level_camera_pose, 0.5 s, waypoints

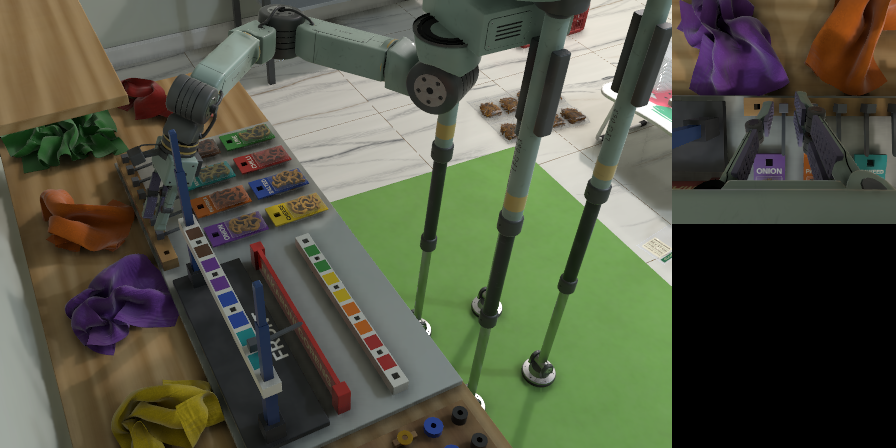R -329 888 981, -35 92 -18, -45 1 90, 26. Base. Camera 1742, 0 68 73, 100 0 0
R418722495465592482455501590026 B500500500

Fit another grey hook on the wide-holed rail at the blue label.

R418729495463591482455500590026
